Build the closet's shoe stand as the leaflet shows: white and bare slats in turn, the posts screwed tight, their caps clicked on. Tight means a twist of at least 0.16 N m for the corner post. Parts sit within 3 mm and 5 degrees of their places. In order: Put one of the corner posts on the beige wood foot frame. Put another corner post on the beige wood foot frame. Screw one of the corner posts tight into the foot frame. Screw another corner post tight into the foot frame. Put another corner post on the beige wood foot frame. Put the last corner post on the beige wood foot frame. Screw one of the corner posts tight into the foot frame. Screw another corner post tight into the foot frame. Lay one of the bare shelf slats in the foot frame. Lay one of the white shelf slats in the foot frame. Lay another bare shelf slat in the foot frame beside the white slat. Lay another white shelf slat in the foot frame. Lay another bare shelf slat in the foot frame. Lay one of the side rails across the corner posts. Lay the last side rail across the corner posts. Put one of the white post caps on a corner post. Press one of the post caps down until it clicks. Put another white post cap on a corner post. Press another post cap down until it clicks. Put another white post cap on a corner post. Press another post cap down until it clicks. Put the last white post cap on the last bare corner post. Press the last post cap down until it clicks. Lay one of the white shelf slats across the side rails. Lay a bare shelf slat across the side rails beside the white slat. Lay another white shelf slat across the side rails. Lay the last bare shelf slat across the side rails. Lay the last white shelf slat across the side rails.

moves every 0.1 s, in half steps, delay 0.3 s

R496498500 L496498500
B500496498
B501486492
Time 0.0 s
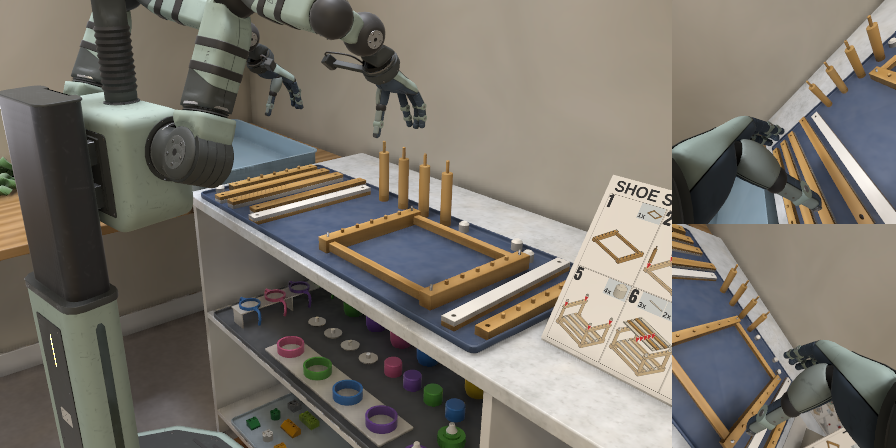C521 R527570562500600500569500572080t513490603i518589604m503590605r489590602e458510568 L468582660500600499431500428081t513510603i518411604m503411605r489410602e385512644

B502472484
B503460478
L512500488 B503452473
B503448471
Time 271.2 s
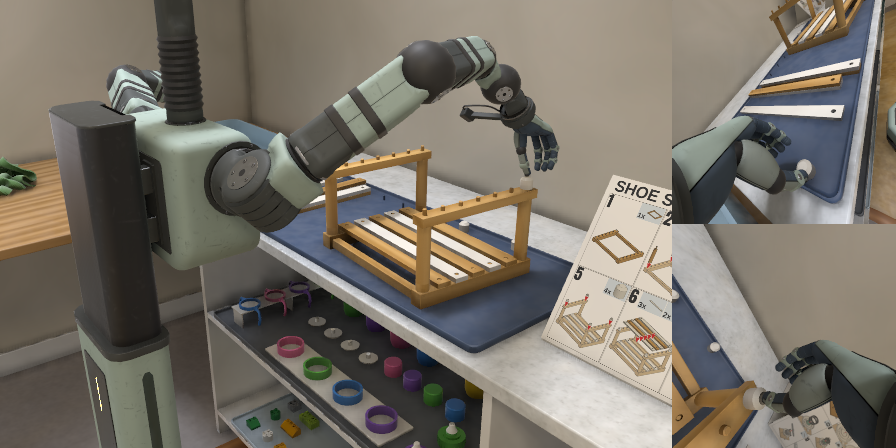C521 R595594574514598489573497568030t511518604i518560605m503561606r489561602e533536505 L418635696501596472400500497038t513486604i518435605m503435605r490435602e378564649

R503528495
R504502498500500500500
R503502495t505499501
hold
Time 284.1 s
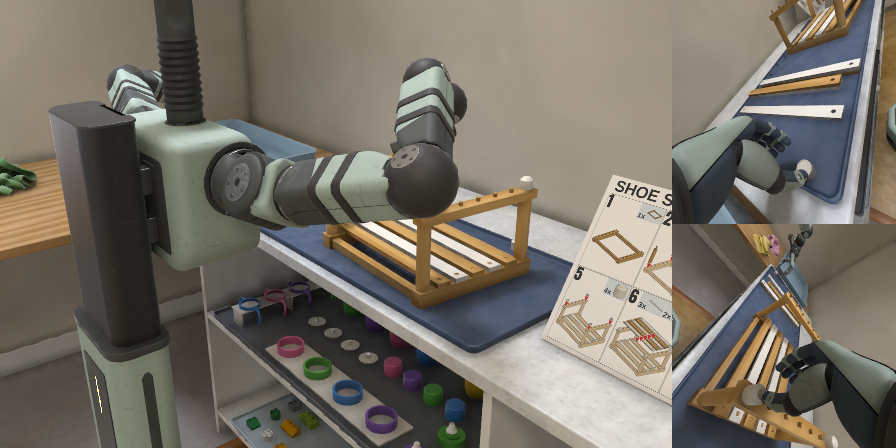C521 R538593541514599507470497595030t512518604i518561605m503561606r489561602e527559452 L418635696501596472400500497038t513486604i518435605m503435605r490435602e379564649

R499500497
R499504497
R499508497
R499510497
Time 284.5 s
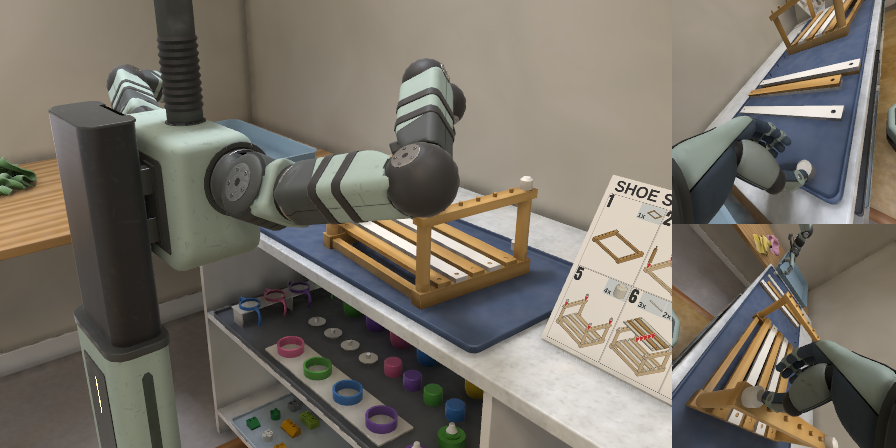C521 R538593541514599507470497595030t512518604i518561605m503561606r489561602e527559451 L418634696501596472400500497038t513486604i518435605m503435605r490435602e379564649

R499510497
R499514497
R500518496
R502522497t502501500
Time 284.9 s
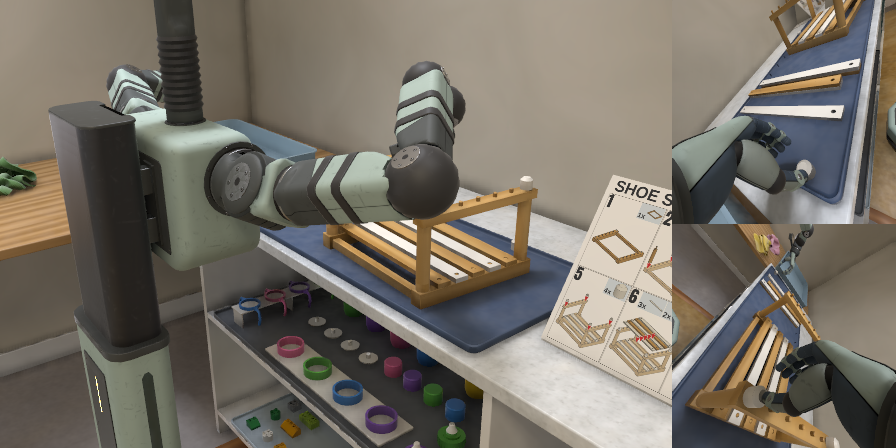C521 R538594541514599508470497595031t512517604i518561605m503561606r489561602e527559451 L418634696501596472400500497038t513486604i518435605m503435605r490435602e379564649

R502524497
R502500497
Rt503502501
hold
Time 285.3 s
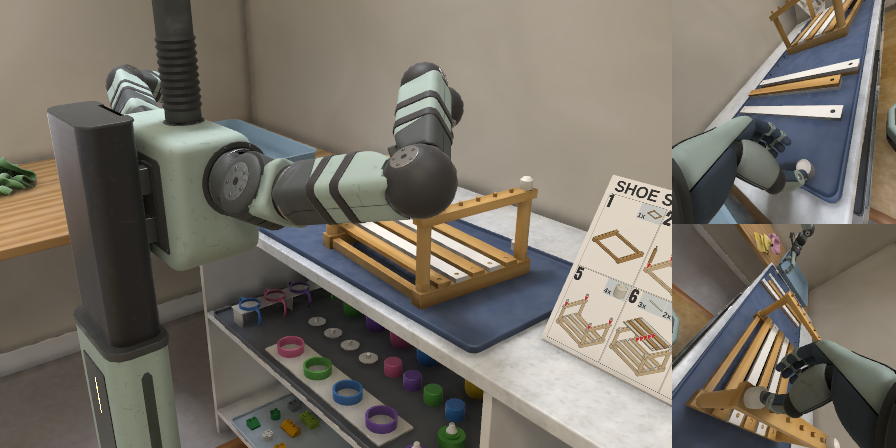C521 R537594541515599507470498595031t511517604i518561605m503561606r489561602e527559451 L418635696501596472400500497038t513486604i518435605m503435605r490435602e379564649

Rt500501500
hold
hold
R517502487499500502500t501497500i500502500m500502499r500502500 L499502497507494500500
